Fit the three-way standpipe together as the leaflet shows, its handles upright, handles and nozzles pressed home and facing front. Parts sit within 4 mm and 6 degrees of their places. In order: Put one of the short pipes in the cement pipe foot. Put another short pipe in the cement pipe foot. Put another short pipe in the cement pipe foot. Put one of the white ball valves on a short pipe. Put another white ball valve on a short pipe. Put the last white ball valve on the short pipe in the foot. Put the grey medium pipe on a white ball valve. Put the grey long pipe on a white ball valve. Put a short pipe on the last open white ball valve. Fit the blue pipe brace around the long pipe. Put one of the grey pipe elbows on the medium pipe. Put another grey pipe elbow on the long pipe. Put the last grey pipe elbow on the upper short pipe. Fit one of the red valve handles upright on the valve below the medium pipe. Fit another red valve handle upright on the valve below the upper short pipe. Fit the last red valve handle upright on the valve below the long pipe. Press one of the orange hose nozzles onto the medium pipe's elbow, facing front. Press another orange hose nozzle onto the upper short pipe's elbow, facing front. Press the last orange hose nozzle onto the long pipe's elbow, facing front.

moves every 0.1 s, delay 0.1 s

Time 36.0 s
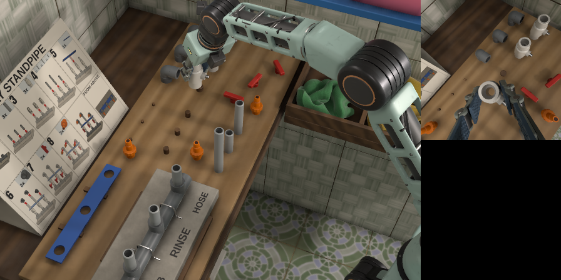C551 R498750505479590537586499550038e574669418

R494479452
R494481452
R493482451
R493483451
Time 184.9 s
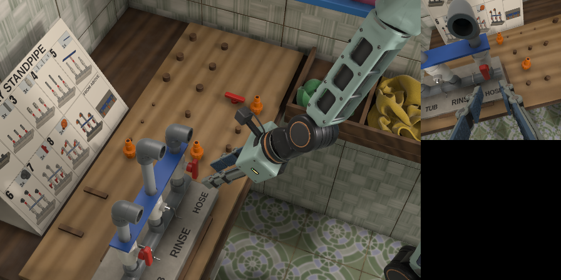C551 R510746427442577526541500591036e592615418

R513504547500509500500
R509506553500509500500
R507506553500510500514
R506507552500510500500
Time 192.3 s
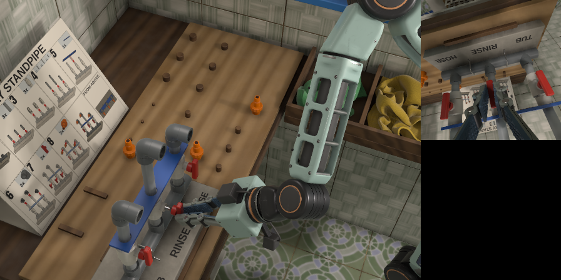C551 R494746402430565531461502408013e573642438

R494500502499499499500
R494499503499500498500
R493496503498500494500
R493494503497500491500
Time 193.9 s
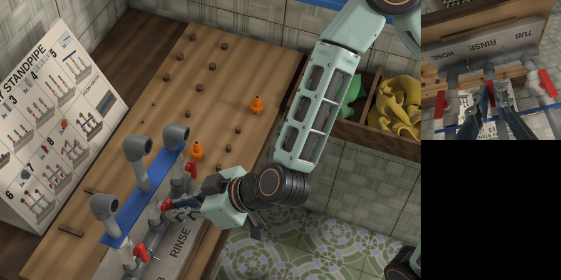C551 R489746403433569529462501408013e575640438

R503502498
hold
hold
hold
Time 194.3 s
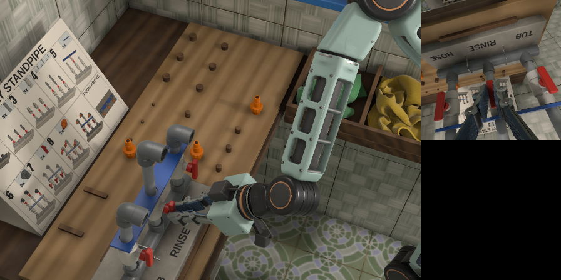C551 R490746403430565530461501408013e573642437

hold
hold
hold
hold
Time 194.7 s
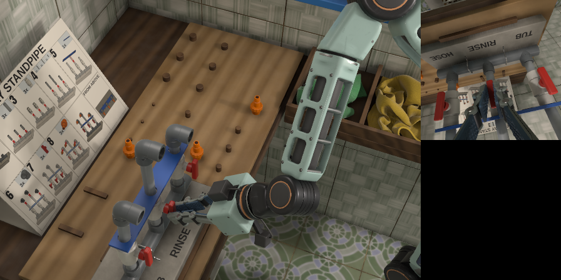C551 R490746403430565530461501408013e573642437

hold
hold
R500500500500500500523
hold
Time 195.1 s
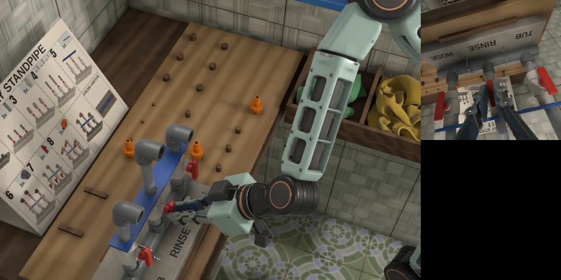C551 R490746403430565530461501408013e573642437

hold
hold
hold
hold
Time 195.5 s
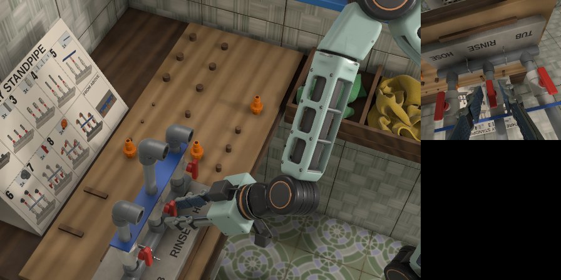C551 R490746403430565530461501408036e573642437

R502500499
R514500495
R526499492
R533493500499502500500
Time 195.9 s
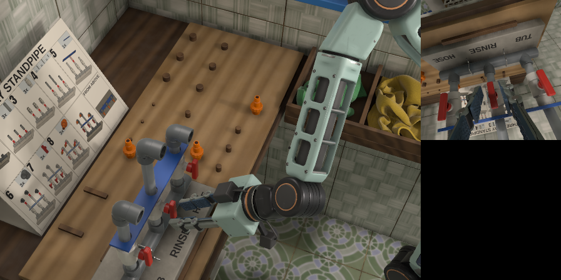C551 R496746401430565530462501408036e574640437

R533487514497504500500e525481512
R527481530495505499500e540475520
R519478541494506498500e550471520
R514476546493507498500e555470516
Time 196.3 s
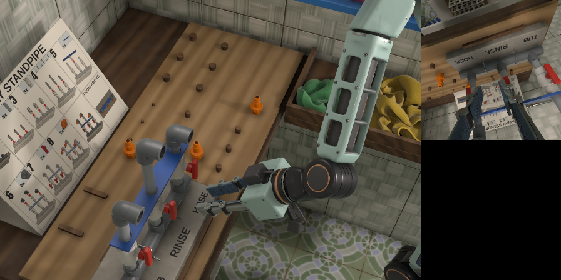C551 R508739412433568530455495411036e590630443

R512476547493508498500e555472510
R509478548492510499500
R503482549490513500500
R494486552488517501500
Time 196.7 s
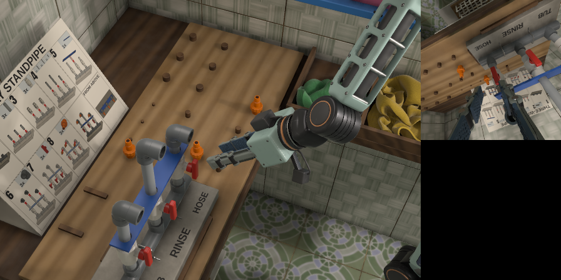C551 R512730430438572531444487418036e607622446

R487491552487520502503
R479497550486522503500
R474501547485524503500e489520520
R469505543485526503500e480526521
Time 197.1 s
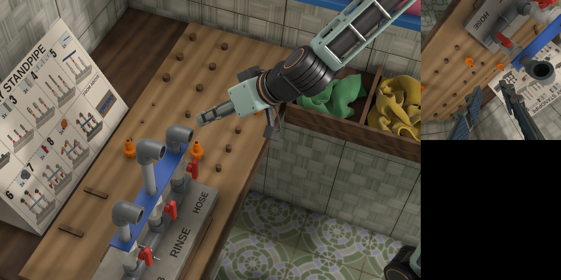C551 R506727452445577533424470443039e614622449

R467508540485527504500e475529519
R467512534485527504500e472531516
R468514527484527504500e472532512
R470516521483527505500
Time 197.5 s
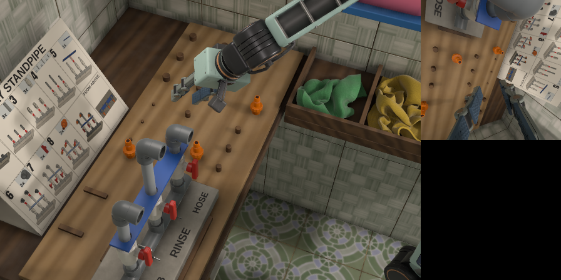C551 R491732470456583534411456492039e601638459

R472517515483526505500
R474518511483526504500
R475519507482526504500
R476520503481525504500
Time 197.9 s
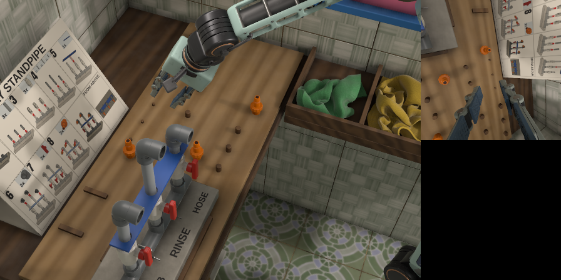C551 R481739475462588528418454534039e592648461

R478520500481525504500
R479521497481525505500
R480521495481524505500
R481522493481525504500
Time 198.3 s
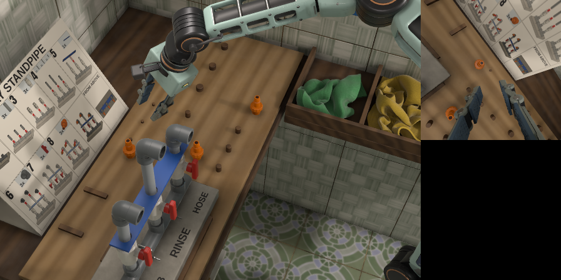C551 R471748475464592515441465573039e582662461

R481523491480525504500
R482523489480524505500
R484521490482522505500
R488516491486516503500
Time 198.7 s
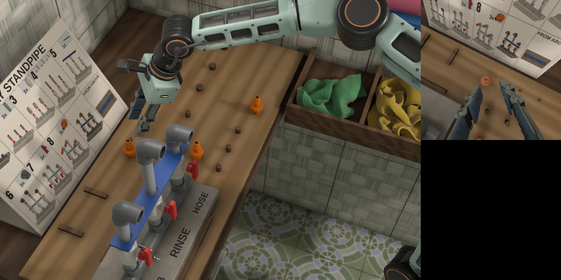C551 R463758472461592501475488596039e576674459

R492511493491511502500
R496505497495506502500
R499501499
hold
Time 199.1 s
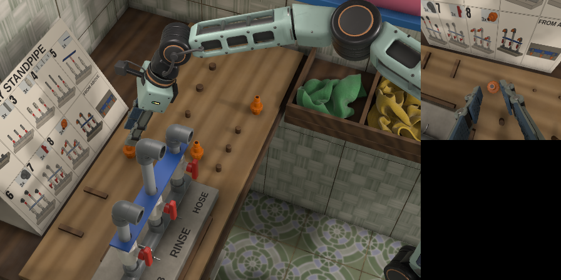C551 R460762469458591496489500599039e574680459

hold
R498508500
R495516501
R494522500
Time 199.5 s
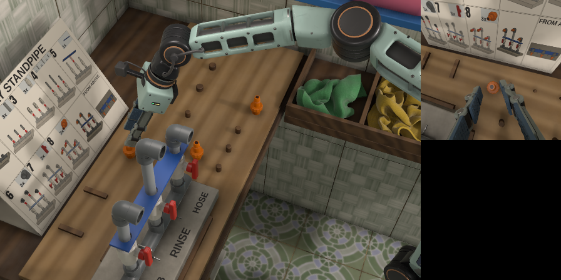C551 R460764469458591496489500599039e574680459

R494520500
R496516500
R497511499
hold
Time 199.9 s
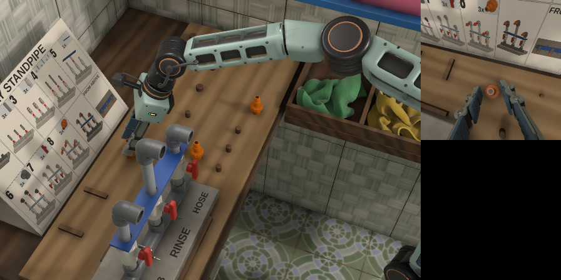C551 R457772469458591495488500599039e571687456

hold
hold
R500500500500500500461
hold
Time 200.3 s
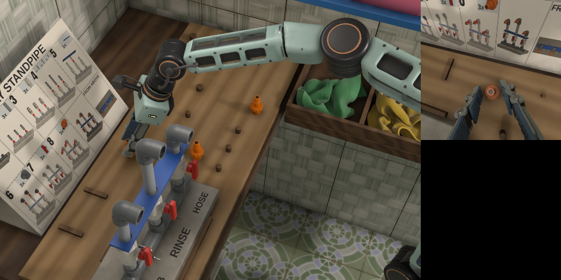C551 R457772469458591496488500599039e570688456

hold
hold
hold
hold
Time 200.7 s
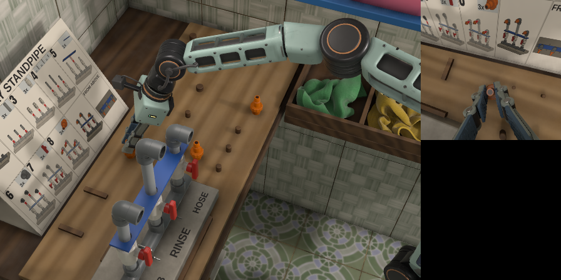C551 R457772469458591495488500599016e570688456

hold
hold
R501485500
R502469498501500499500
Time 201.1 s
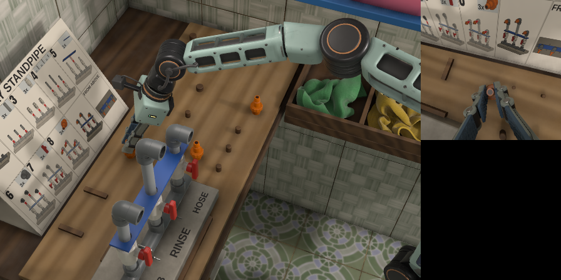C551 R457770469458590496489499599015e571686456

R502456492502499497500
R499452486503497495500
R497449482504497494500
R497448481505497494500
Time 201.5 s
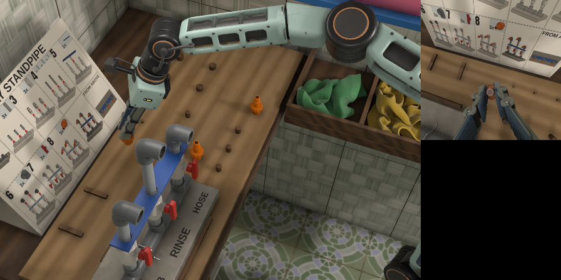C551 R457753465462593498486497599015e570677454

R497448480506496494500
R498451479506495495500
R501452476509492495500
R505453474513488495500
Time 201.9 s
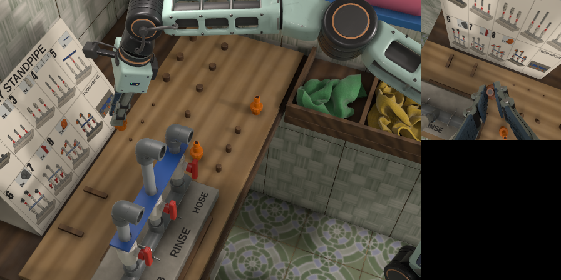C551 R456731456470595504479489597015e565666444

R507455471516485495500e501471479
R510458470518482496500e503469483
R512460467520479496500
R514463466521477496500
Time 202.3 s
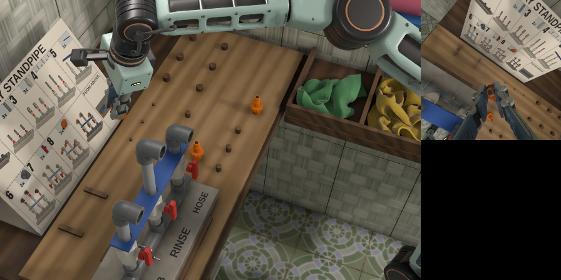C551 R459711443473594521455468583015e565653435

R514468467521476497500
R514472469521476497500
R515474470521476498500
R516475469522476498500
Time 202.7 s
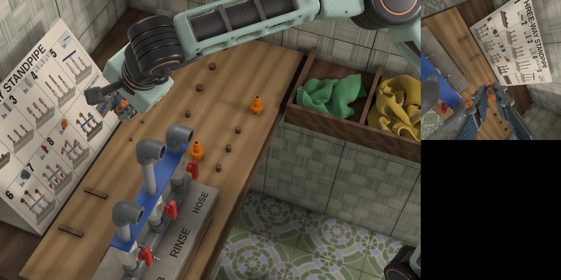C551 R465697429466585540429449548015e571637428

R516477469522476498500
R516480469521476497500
R516483469521476497500e518480489
R516486468521477498500e517482490
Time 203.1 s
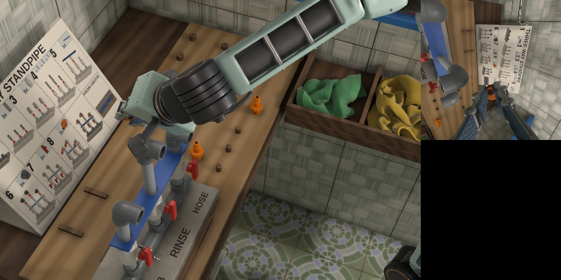C551 R473687413450569552417444494015e582623421

R517490467521477498500
R518494466521477497500
R519501466522477497500
R520508465522478497500
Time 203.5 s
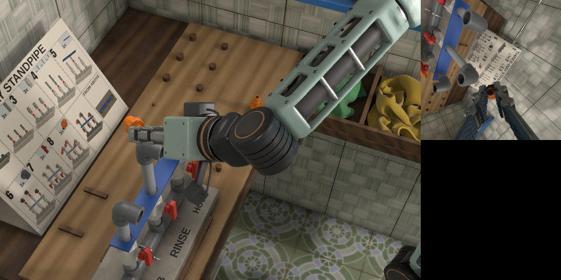C551 R479684400436556552424455454015e588617416

R521519464521479497500
R521529465520481497500
R519536468518484499500e481510488
R519541469516486499500e473517488
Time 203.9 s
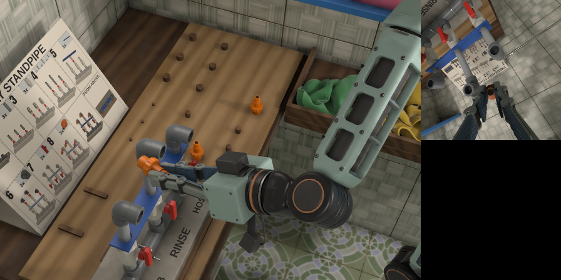C551 R488693384422543546442478422015e589614410

R517541471515487498500
R513538475514488498500
R501526487510492499500
R489513498505495499500
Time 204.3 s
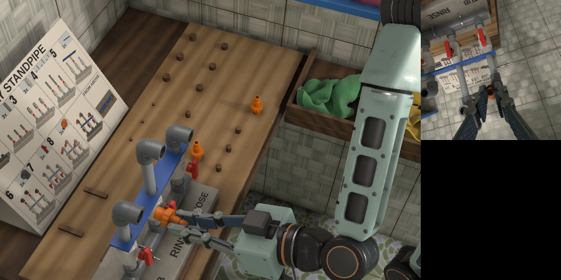C551 R494710372415535539457498410015e577623404

R490504502
hold
hold
hold
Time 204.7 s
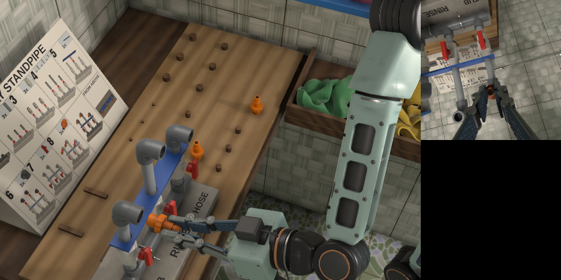C551 R491712373414535538460500408015e574625403

hold
R496499501500501500500
R492499501500502500500
R491499501500502499500
R492499502
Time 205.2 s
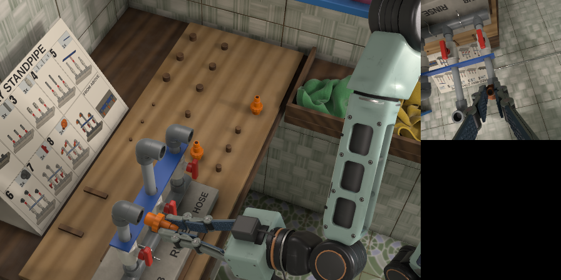C551 R490712373415535539458500409015e573626403

R493499503
R492498504500500499500
R489496505498500495500
R486492506496500490500
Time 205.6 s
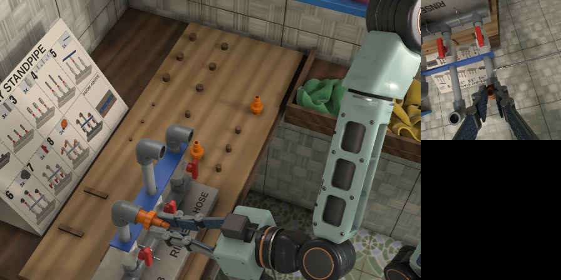C551 R486711374416536540457501410015e573626404

R482490508494500486500
R480490509493499485500
R479490508493499486500
R480491508494499487500
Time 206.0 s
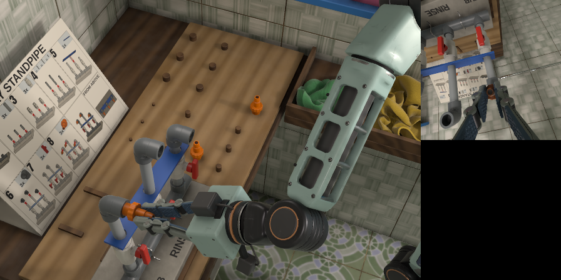C551 R479708378424554537457501409015e578622410

R481493507495499489500
R483495507496499491500
R484497507496499492500
R485499506497500493500
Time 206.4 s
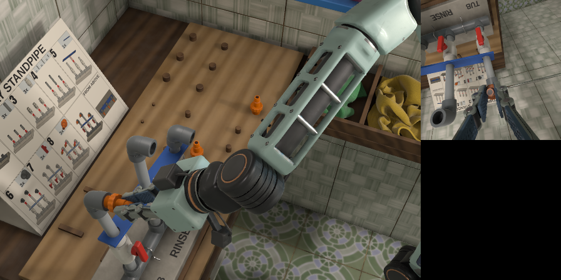C551 R471704381435569531459501409015e578624414

R485500506498500494500
R486501506498500495500
R486502506499500496500
R488502505499500497500
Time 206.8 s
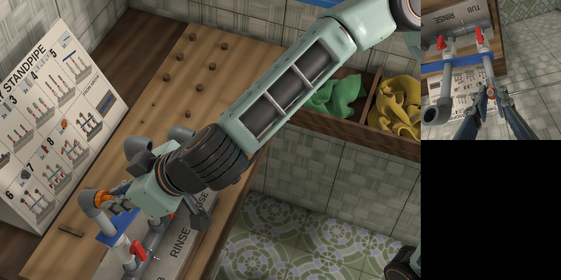C551 R464704384443578526459501409015e572631416

R488503505499500497500
R489503506499500498500
R495503503
R501503500502500503500
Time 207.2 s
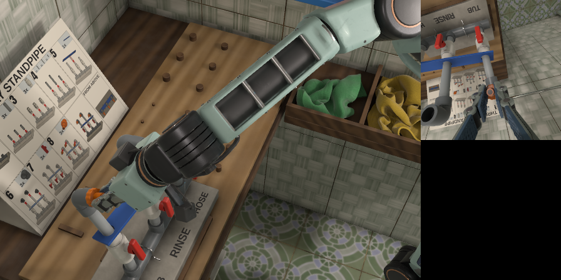C551 R461704385447581525459501409015e570633417

R510502497504500508500
R518502494505500511500e516482498
R524503492506501513500
R525505490506501514500
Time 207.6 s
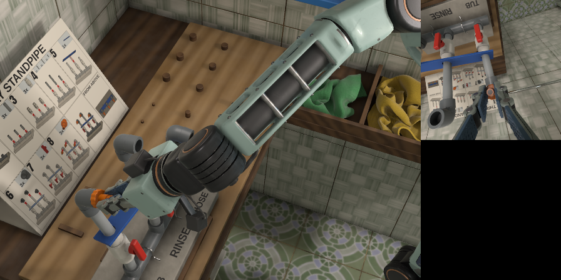C551 R466705383437572529459501409015e576626415

R525507490506500515500
R523507491506500514500
R518507493506500512500
R513507495505501510500
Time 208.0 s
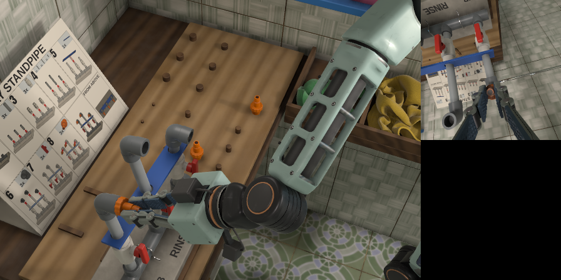C551 R476707379424555534459500409015e579622410

R511507496504501508500
R510506496503500508500
R508505496503500507500
R507504498503500506500
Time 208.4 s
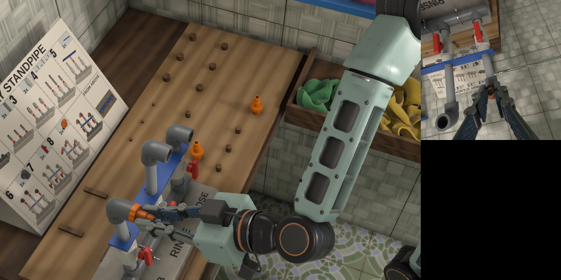C551 R481710377417541538459501409015e576624406

R506504497503500506500
R505503498502500506500
R503502498
hold
